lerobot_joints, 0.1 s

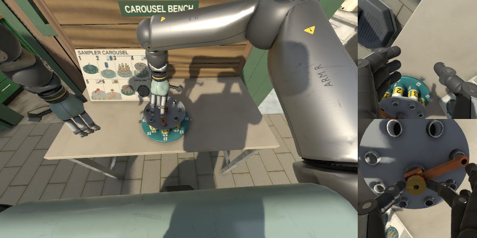R joints 114 -1 -113 80 -71 30 9, 536 51 151, -4 1 -100, -95 31 4, 29, tips 0 -26 145, 23 78 145, 0 21 147, -23 78 145. L joints 144 62 -131 128 -83 22 1, 406 339 193, 0 1 -100, 84 55 1, 52, tips 0 36 145, 23 -34 147, 0 -34 146, -23 -34 146. Torso joints 720. Base. Camera 128 -2 587, 58 -3 -81, -6 -100 0
{"right_j1.pos": 114.4, "right_j2.pos": -1.2, "right_j3.pos": -112.5, "right_j4.pos": 79.5, "right_j5.pos": -71.2, "right_j6.pos": 30.0, "right_j7.pos": 8.6, "right_grip.pos": 23, "right_thumb_x.pos": 0.0, "right_thumb_y.pos": -26.3, "right_thumb_z.pos": 145.1, "right_index_x.pos": 23.0, "right_index_y.pos": 78.1, "right_index_z.pos": 144.7, "right_middle_x.pos": 0.0, "right_middle_y.pos": 20.9, "right_middle_z.pos": 146.8, "right_ring_x.pos": -23.0, "right_ring_y.pos": 78.0, "right_ring_z.pos": 145.1, "left_j1.pos": 143.8, "left_j2.pos": 62.4, "left_j3.pos": -131.3, "left_j4.pos": 128.0, "left_j5.pos": -83.3, "left_j6.pos": 22.1, "left_j7.pos": 1.4, "left_grip.pos": 41, "left_thumb_x.pos": 0.0, "left_thumb_y.pos": 35.7, "left_thumb_z.pos": 145.1, "left_index_x.pos": 23.0, "left_index_y.pos": -33.6, "left_index_z.pos": 146.6, "left_middle_x.pos": 0.0, "left_middle_y.pos": -33.5, "left_middle_z.pos": 146.3, "left_ring_x.pos": -23.0, "left_ring_y.pos": -33.6, "left_ring_z.pos": 146.4, "t1.pos": 720.1, "forward.pos": 0.0, "left.pos": 0.0, "turn_left.pos": 0.0}

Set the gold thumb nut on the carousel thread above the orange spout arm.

{"right_j1.pos": 116.1, "right_j2.pos": -2.3, "right_j3.pos": -115.3, "right_j4.pos": 79.9, "right_j5.pos": -68.7, "right_j6.pos": 32.2, "right_j7.pos": -7.1, "right_grip.pos": 25, "right_thumb_x.pos": 0.0, "right_thumb_y.pos": -28.3, "right_thumb_z.pos": 145.1, "right_index_x.pos": 23.0, "right_index_y.pos": 78.5, "right_index_z.pos": 144.5, "right_middle_x.pos": 0.0, "right_middle_y.pos": 22.9, "right_middle_z.pos": 146.8, "right_ring_x.pos": -23.0, "right_ring_y.pos": 77.8, "right_ring_z.pos": 144.4, "left_j1.pos": 143.8, "left_j2.pos": 62.6, "left_j3.pos": -131.4, "left_j4.pos": 127.9, "left_j5.pos": -83.4, "left_j6.pos": 22.1, "left_j7.pos": 1.2, "left_grip.pos": 41, "left_thumb_x.pos": 0.0, "left_thumb_y.pos": 36.7, "left_thumb_z.pos": 145.2, "left_index_x.pos": 23.0, "left_index_y.pos": -33.7, "left_index_z.pos": 146.5, "left_middle_x.pos": 0.0, "left_middle_y.pos": -34.0, "left_middle_z.pos": 146.7, "left_ring_x.pos": -23.0, "left_ring_y.pos": -33.7, "left_ring_z.pos": 146.5, "t1.pos": 720.1, "forward.pos": 0.0, "left.pos": 0.0, "turn_left.pos": 0.0}
